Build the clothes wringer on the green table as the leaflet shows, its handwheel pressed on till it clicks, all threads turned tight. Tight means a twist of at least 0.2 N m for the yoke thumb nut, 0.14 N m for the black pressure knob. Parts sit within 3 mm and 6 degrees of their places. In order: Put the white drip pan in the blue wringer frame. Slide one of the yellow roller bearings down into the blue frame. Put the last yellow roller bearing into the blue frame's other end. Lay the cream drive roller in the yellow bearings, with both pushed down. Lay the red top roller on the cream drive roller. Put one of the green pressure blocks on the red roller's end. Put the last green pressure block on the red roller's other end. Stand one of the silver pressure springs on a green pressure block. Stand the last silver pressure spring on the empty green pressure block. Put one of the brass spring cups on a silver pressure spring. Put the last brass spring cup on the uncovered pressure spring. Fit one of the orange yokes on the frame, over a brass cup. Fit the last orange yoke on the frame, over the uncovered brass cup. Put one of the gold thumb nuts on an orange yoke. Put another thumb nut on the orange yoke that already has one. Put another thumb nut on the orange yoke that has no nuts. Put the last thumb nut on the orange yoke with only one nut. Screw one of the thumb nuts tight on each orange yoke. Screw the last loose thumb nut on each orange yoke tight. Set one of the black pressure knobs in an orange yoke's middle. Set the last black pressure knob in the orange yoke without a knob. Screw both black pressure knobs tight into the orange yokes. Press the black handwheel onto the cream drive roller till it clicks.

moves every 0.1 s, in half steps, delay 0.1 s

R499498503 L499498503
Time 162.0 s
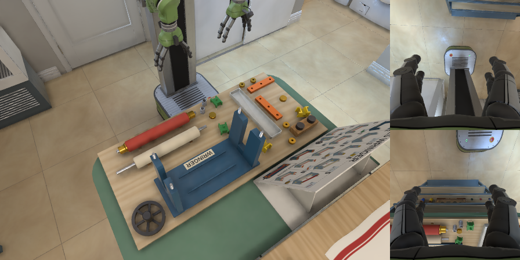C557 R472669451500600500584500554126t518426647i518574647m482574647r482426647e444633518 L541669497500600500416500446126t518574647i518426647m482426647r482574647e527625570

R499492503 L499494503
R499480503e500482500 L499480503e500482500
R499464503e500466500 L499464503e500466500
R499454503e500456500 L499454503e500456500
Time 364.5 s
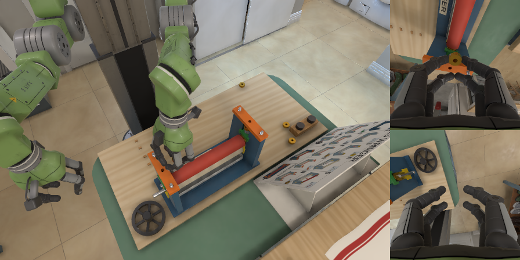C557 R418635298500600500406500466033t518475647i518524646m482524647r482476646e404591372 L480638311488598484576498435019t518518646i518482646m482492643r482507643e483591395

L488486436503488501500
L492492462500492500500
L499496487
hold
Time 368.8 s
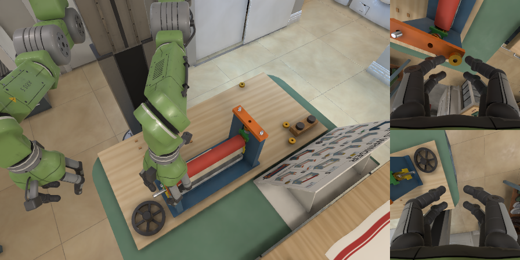C557 R418635298500600500406500466033t518475647i518524646m482524647r482476646e404590372 L478641299490599486581500441037t518527646i518473646m482474647r482526647e482585385

L512456543505500502500
L521456574512502502500
L529476598516502502500
L534496609517500504500
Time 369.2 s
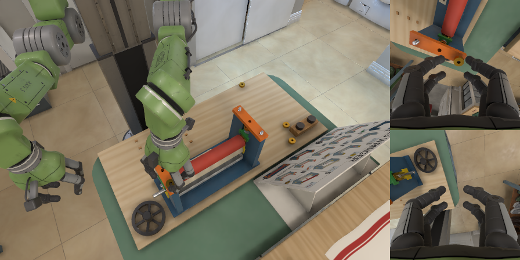C557 R418635298500600500406500466033t518475647i518524646m482524647r482476646e404590372 L481633309489599491581503441038t518527646i518473646m482473647r482527647e485588393

L535516611515500504500
L537526610514502503500
L538534608513502501500
L539538605512500502500
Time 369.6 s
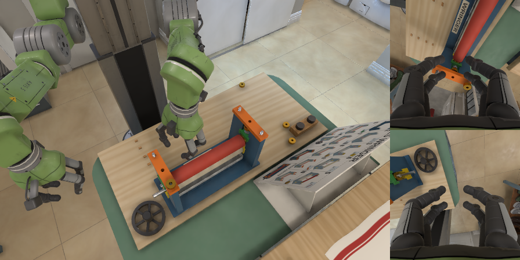C557 R419635298500600500406500466033t518475647i518524646m482524647r482476646e404590372 L488636332487599500580510441038t518527646i518473646m482473647r482527647e488595409

L540544603509500501500
L540548603509502501500
L544550601
L545552598
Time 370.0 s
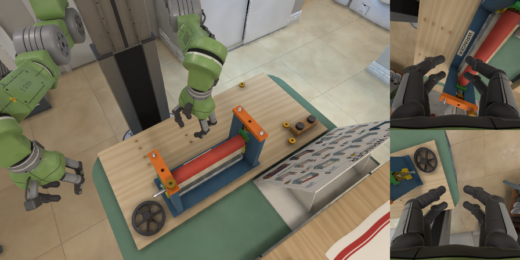C557 R418635298500600500406500466033t518475647i518524646m482524647r482476646e404590372 L496646353486599505580514442038t518527646i518473646m482473647r482527647e489602426

L546554596
L546556596500500500500
L547556595
L549556594497500499500
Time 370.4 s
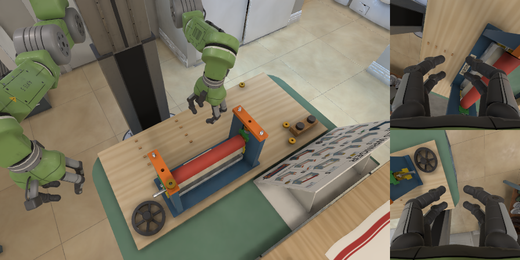C557 R419635298500600500406500466033t518475647i518524646m482524647r482476646e404590372 L506657373486599504580514441038t518527646i518473646m482473647r482527647e488610444

L550556592495500498500
L550554592495500498500
L552554591493500499500
L556552589492498497500
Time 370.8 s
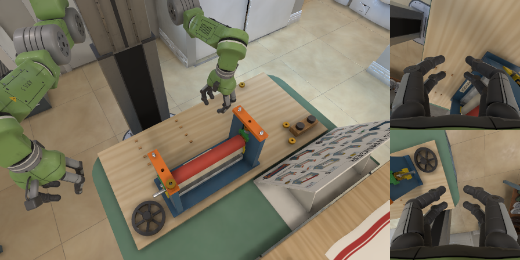C557 R419635298500600500406500466033t518475647i518524646m482524647r482476646e404590371 L517669392487599500580511441038t518527646i518473646m482473647r482527647e484616458

L499500503500500500500
hold
hold
hold
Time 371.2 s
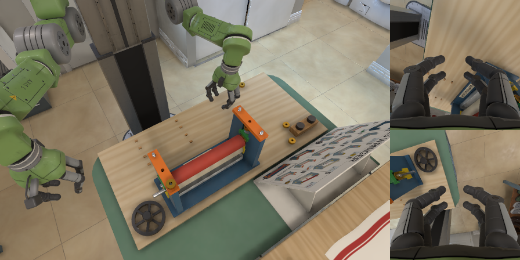C557 R419635298500600500406500466033t518475647i518524646m482524647r482476646e404590371 L518670394487599499580510441038t518527646i518473646m482473647r482527647e484617459

hold
L501498502
L505498496
L508498488
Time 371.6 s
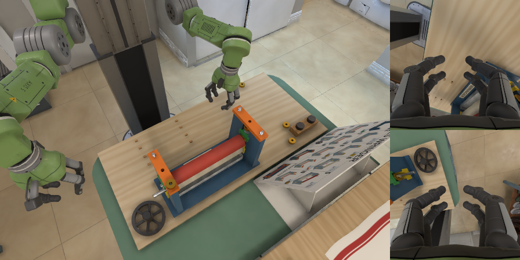C557 R419635298500600500406500466033t518475647i518524646m482524647r482476646e404590372 L518670394487599499580510441038t518527646i518473646m482473647r482527647e484617458

L513498475
L516500467
L516498471
L512498482
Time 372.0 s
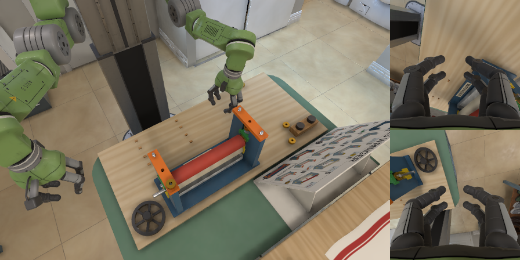C557 R419635298500600500406500466033t518475647i518524646m482524647r482476646e404590371 L521670388486599499580511441038t518527646i518473646m482473647r482527647e488617452

L504498494
L500498500
hold
hold
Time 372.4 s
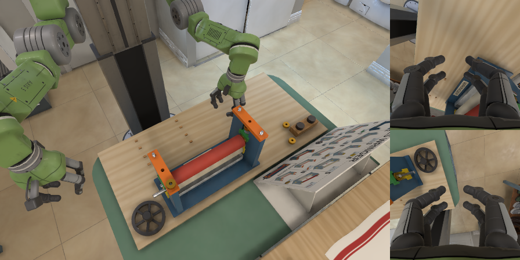C557 R419635298500600500406500466033t518475647i518524646m482524647r482476646e404590372 L522670386487599499580510441038t518527646i518473646m482473647r482527647e489617451

hold
hold
L500500500
L500500500
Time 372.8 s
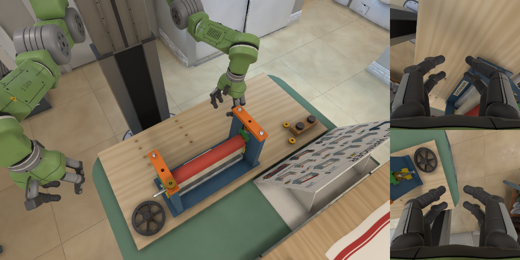C557 R419635298500600500406500466033t518475647i518524646m482524647r482476646e404590372 L522670386487599499580510441038t518527646i518473646m482473647r482527647e489617451

L498500501
hold
hold
hold
Re501498497 Le501510497
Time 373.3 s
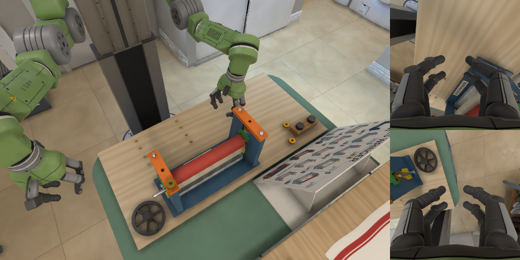C557 R419635298500600500406500466033t518475647i518524646m482524647r482476646e404590372 L522670386487599499580510441038t518527646i518473646m482473647r482527647e489617451

Re501496497 Le503520497
Re501496497 Le504526494
Re501496497 Le504526494
L501496502
